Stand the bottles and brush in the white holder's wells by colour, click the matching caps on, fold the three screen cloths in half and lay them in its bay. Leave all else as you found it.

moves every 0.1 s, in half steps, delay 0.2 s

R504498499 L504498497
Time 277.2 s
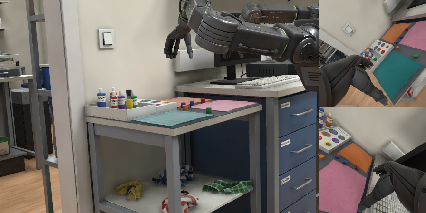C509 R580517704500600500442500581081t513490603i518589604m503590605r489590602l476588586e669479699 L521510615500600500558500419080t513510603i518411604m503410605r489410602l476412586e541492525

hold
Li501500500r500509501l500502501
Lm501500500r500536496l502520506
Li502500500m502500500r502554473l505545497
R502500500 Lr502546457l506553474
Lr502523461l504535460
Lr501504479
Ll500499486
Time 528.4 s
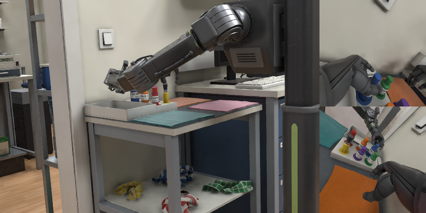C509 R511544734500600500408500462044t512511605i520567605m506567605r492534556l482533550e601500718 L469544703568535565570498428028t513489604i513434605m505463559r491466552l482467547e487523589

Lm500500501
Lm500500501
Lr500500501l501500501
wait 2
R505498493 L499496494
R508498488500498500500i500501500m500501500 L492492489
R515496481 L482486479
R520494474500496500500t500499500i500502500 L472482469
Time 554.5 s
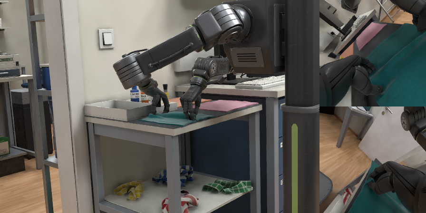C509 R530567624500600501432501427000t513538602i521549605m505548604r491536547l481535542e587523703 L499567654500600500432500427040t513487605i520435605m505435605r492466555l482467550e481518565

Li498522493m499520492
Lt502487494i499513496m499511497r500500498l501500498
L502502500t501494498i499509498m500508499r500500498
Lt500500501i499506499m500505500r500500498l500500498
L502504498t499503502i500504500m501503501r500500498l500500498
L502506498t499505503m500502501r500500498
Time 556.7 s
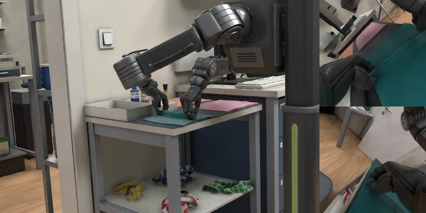C509 R530567624500600500432500427000t513538602i521549605m505548604r491536547l481535542e587523703 L499568654500600500432500427000t513462600i519448604m505449603r492466552l482467548e481518565

Lt505473482i497518493m499516493r500500498l500500498
Lt505472481i497518492m501516492r500500498l500500498
Lt505474483m502514493r500500498
Lt504473482i500519492m499515492r500500498l500500498
Lt505472481i502520492m500516492r500499498l500499498
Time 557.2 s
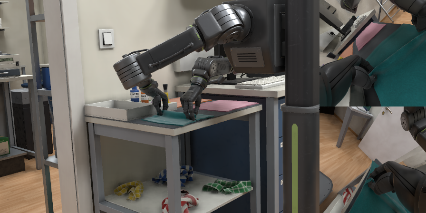C509 R530567624500600501432501427000t513538602i521549605m505548604r491536547l481535542e587523703 L500568654500600500432500427000t514461600i514449604m504452603r492466550l482466545e482518565

L500506500t504471479i500520491
Rm498480488 Lt502470478i495520491m497517490
Lt502469478m498517490r499499499l500499499
L504504497
Lr499499499
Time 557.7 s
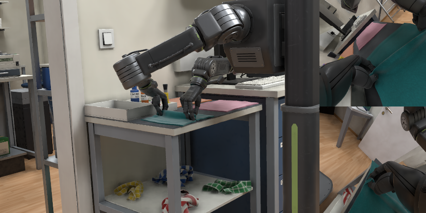C509 R530567624500600501432501427000t513538602i521549605m505548604r491536547l481535542e587523703 L499568654500600500432500427000t517461601i521450604m506453603r492465548l482465543e481518565

Li496521490m499517490
Lr500499500
hold
Lt503468478
hold
hold
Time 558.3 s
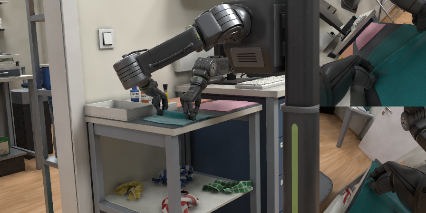C509 R530567624500600501432501427000t513538602i521549605m505548604r491536547l481535542e587523703 L499568654500600500432500427000t517461601i519450605m505453603r491464547l482465542e481518565

R502494500 L502502500
R502490500 L502496500
R502480500 L502486500t503468477
R502472502 L502474500
R502462500 L502460500
R502454500 L502450500i497523489
R504446499 L502442500
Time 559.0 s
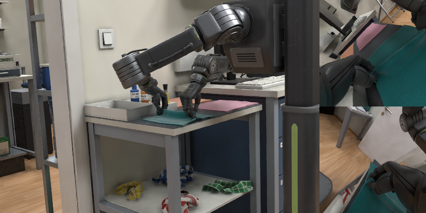C509 R530563624500600501432500427000t513538602i521549605m505548604r491536547l481535542e586521703 L499565654500600500432500427000t517461601i519449605m505453603r491464547l482465542e481517565

R504442501 L502440500m499518489
R502440502 L502438500
R502440502 L502438500
R502438502 L502436500
R504438501 L504436499
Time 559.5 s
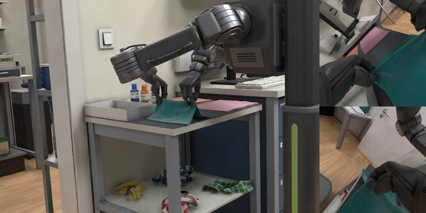C509 R530551624500600501432501427000t513538602i521549605m505548604r491536547l481535542e584515705 L499553654500600500432500427000t517461601i519450605m505453604r491464547l482465542e479512565

R504440501 L504436499
R504442499 L502440500
R502446500 L502444500e491470508
R502450500 L502448500e491466504
R502456500 L502452500e491464504
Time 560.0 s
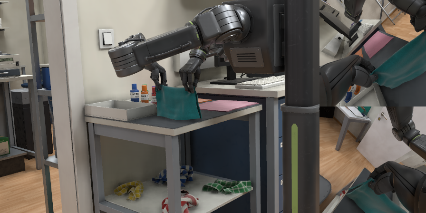C509 R530539624500600501432501427000t513538602i521549605m505548604r491536547l481535542e581508706 L499540654500600500432500427000t517461601i519450605m505454604r491464547l482465542e478508566

R504462501 L502460500e493468503
R504468501e498470509 L502466500
R504474499498500500500e497464507 L502474500
R502480500e500462510 L504480499
R502486500e499470506 L504484499500498500500e498486500
